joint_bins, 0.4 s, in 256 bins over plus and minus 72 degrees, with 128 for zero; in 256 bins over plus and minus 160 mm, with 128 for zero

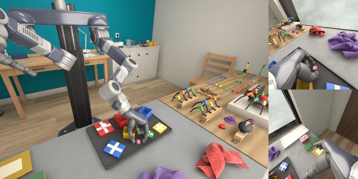R joints -46 73 52 96 -44 -98 33, 581 -88 272, 24 62 -75, 72 -63 -29, 96, tips 15 -12 123, 21 106 124, 4 106 125, -13 107 122, -28 104 102. L joints 28 61 -75 58 16 -80 118, 675 291 20, 36 -7 -93, -20 -98 0, 14, tips 15 -27 124, 15 -67 125, 7 -44 74, -10 -40 67, -21 -39 60. Torso joints 523. Base. Camera 1029 140 451, -84 29 -45, 31 95 4

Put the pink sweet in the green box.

128 128 128 128 128 128 128 255 128 128 128 128 128 128 128 128 128 128 128 128 128 128 128 128 128 128 128 128 128 128 19 128 125 128 128 132 128 128 128 128 128 128 128 128 128 128 128 128 128 128
